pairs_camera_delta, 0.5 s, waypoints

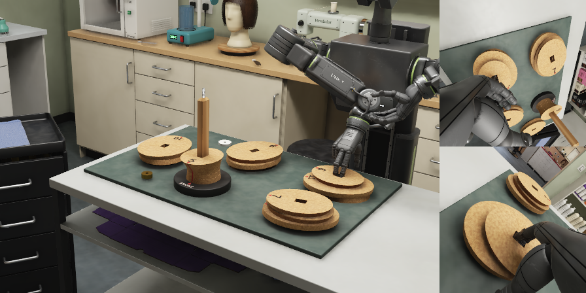R 362 67 1734, -1 93 38, -66 28 -70, 81, tips 13 -11 103, 20 89 104, 4 89 105, -8 33 56, -18 33 50. L 395 -102 1564, -99 -6 10, 2 -93 -36, 45, tips 13 -10 105, 18 -68 105, 3 -68 105, -11 -69 102, -23 -70 92. Base. Camera 1591, 2 -93 -36

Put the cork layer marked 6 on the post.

R: position x=+0 y=+0 z=+0 grip=-7 thumb thumb_x=+0 thumb_y=-1 thumb_z=+0 index index_x=+0 index_y=+0 index_z=+0 middle middle_x=-2 middle_y=-27 middle_z=-2 ring ring_x=+0 ring_y=+0 ring_z=+0 little little_x=+0 little_y=+0 little_z=+0 | L: position x=+0 y=+0 z=+0 grip=+1 thumb thumb_x=+0 thumb_y=+0 thumb_z=+0 index index_x=+0 index_y=-1 index_z=+0 middle middle_x=+0 middle_y=+0 middle_z=+0 ring ring_x=+0 ring_y=+0 ring_z=+0 little little_x=+0 little_y=+0 little_z=+0 | base forward=+0 left=+0 turn_left=+0.0
